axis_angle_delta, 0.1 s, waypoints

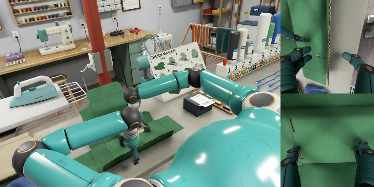R 532 -46 16, 4 1 -100, 6 100 1, 126, tips 0 -76 145, 12 75 147, -12 74 147. L 428 55 65, 33 -5 -94, -93 13 -34, 74, tips 0 45 143, 12 -46 145, -12 -46 145. Base. Camera -115 323 674, 73 -47 -49, -59 -80 -9

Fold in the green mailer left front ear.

right position: -0.1 -0.1 -1.0; rotation: 0.24 -0.52 0.82 0.6; gripper: 11.9; thumb: 0.0 1.0 0.4; index: 0.0 -0.7 0.2; middle: 0.0 -0.2 0.1
left position: -1.1 0.6 1.6; rotation: 0.04 0.30 -0.95 4.7; gripper: 12.6; thumb: 0.0 2.9 0.3; index: 0.0 -2.4 0.3; middle: 0.0 -2.4 0.3
base: 0.0 0.0 0.0
